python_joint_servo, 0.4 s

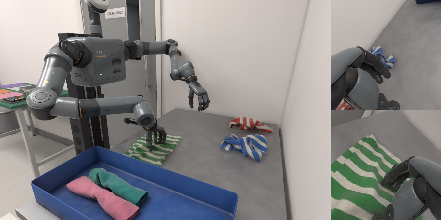R joints 28 50 -47 108 82 -61 -52, 465 -101 817, 1 1 -100, -8 100 1, 57, tips 16 11 124, 27 82 125, 6 87 124, -16 85 121. L joints 75 71 -93 117 50 -40 58, 589 134 960, 0 0 -100, -90 43 -1, 44, tips 17 -16 124, 26 -77 124, 6 -77 125, -15 -77 121. Torso joints 690. Base. Camera 885 -755 1260, -45 83 -32, 88 48 0
right.servo_j([0.482, 0.878, -0.825, 1.885, 1.435, -1.070, -0.905])
right.gripper.move(0.057)
right.move_thumb(0.016, 0.011, 0.124)
right.move_index(0.027, 0.082, 0.125)
right.move_middle(0.006, 0.087, 0.124)
right.move_ring(-0.016, 0.085, 0.121)
left.servo_j([1.317, 1.247, -1.617, 2.040, 0.866, -0.690, 1.015])
left.gripper.move(0.044)
left.move_thumb(0.017, -0.016, 0.124)
left.move_index(0.026, -0.077, 0.124)
left.move_middle(0.006, -0.077, 0.125)
left.move_ring(-0.015, -0.077, 0.121)
torso.move(0.690)
base.move(0.000, 0.000, 0.000)

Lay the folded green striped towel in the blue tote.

right.servo_j([0.475, 0.875, -0.825, 1.877, 1.444, -1.065, -0.919])
right.gripper.move(0.024)
right.move_thumb(0.018, 0.030, 0.122)
right.move_index(0.025, 0.069, 0.124)
right.move_middle(0.006, 0.074, 0.124)
right.move_ring(-0.015, 0.071, 0.121)
left.servo_j([1.318, 1.246, -1.617, 2.039, 0.867, -0.690, 1.014])
